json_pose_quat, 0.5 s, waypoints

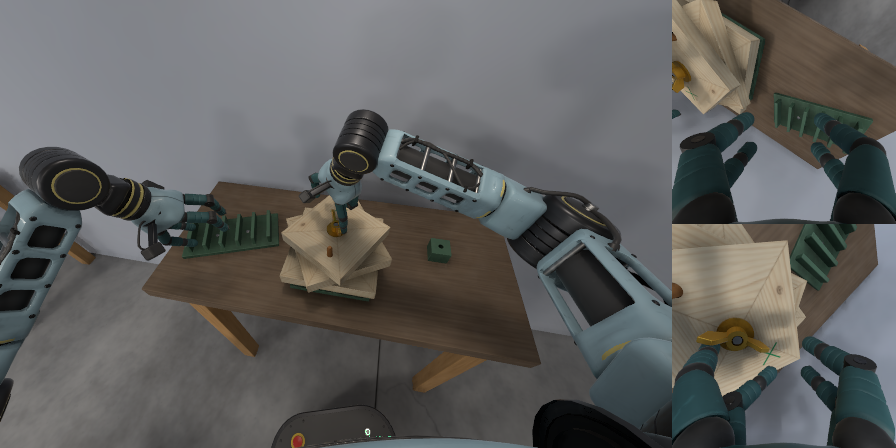R 542 -42 195, 41 17 -90, 75 49 44, 84, tips 17 -74 128, 19 27 131, -19 27 131, -19 -16 131. L 487 218 199, 32 -37 -87, -9 91 -41, 61, tips 19 39 131, 19 -39 131, -19 -39 131, -19 39 131. Base. Head -6 50. Camera 130 -9 602, 64 -7 -77, -11 -99 0
{"right": {"position": [0.542, -0.042, 0.195], "rotation": [0.142, 0.471, 0.852, 0.179], "gripper": 0.084, "thumb": [0.017, -0.074, 0.128], "index": [0.019, 0.027, 0.131], "middle": [-0.019, 0.027, 0.131], "ring": [-0.019, -0.016, 0.131]}, "left": {"position": [0.487, 0.218, 0.199], "rotation": [0.151, -0.077, 0.965, -0.202], "gripper": 0.061, "thumb": [0.019, 0.039, 0.131], "index": [0.019, -0.039, 0.131], "middle": [-0.019, -0.039, 0.131], "ring": [-0.019, 0.039, 0.131]}, "base": [0.000, 0.000, 0.000], "head": [-0.110, 0.872]}

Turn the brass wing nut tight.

{"right": {"position": [0.588, -0.002, 0.195], "rotation": [0.139, 0.472, 0.852, 0.178], "gripper": 0.086, "thumb": [0.018, -0.075, 0.127], "index": [0.019, 0.026, 0.131], "ring": [-0.019, -0.015, 0.131]}, "left": {"position": [0.487, 0.219, 0.199], "gripper": 0.062}}
